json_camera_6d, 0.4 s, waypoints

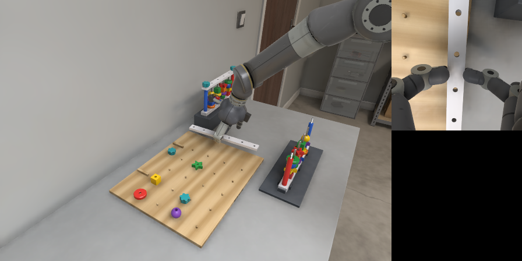R 104 20 994, -22 69 69, 51 -52 68, 18, tips 0 -23 158, 30 110 169, 0 19 160, -30 104 172. Base. Camera 595, 1 -85 -52
{"arm": {"position": [0.104, 0.020, 0.994], "rotation": [-0.832, -0.502, 0.234, 0.508, -0.523, 0.684], "gripper": 0.018, "thumb": [0.000, -0.023, 0.158], "index": [0.030, 0.110, 0.169], "middle": [0.000, 0.019, 0.160], "ring": [-0.030, 0.104, 0.172]}, "base": [0.000, 0.000, 0.000]}

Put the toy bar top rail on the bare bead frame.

{"arm": {"position": [0.130, -0.001, 0.965], "rotation": [-0.913, -0.401, 0.074, 0.313, -0.573, 0.757], "gripper": 0.003, "thumb": [0.000, -0.016, 0.155], "index": [0.030, 0.104, 0.173], "middle": [0.000, 0.009, 0.156], "ring": [-0.030, 0.096, 0.176]}, "base": [0.000, 0.000, 0.000]}
